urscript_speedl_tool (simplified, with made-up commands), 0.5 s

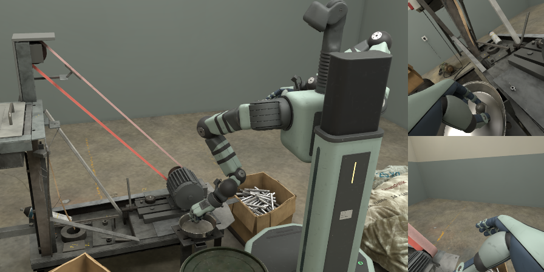R 319 636 1843, -74 65 -18, -22 1 98, 81, tips 13 -10 103, 18 89 104, 3 90 105, -11 90 102. L -1 1019 1497, -14 94 30, 92 2 39, 10, tips 13 -23 104, 13 -54 105, 6 -38 53, -8 -36 47. Camera 1130, 1 40 92, 100 -3 0

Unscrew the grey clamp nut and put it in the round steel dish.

right: speedl(in_tool([0.000, 0.000, 0.000, 0.00, 0.00, 0.00]), a=5)
right: rq_move(0)
right: set_thumb([0.000, 0.000, 0.000])
right: set_index([0.000, 0.000, 0.000])
right: set_middle([0.000, 0.000, 0.000])
right: set_ring([0.000, 0.000, 0.000])
left: speedl(in_tool([0.000, 0.000, 0.000, 0.00, 0.00, -0.02]), a=5)
left: rq_move(218)
left: set_thumb([-0.003, 0.037, 0.010])
left: set_index([-0.006, -0.039, 0.013])
left: set_middle([0.000, 0.000, 0.000])
left: set_ring([0.000, 0.000, 0.000])
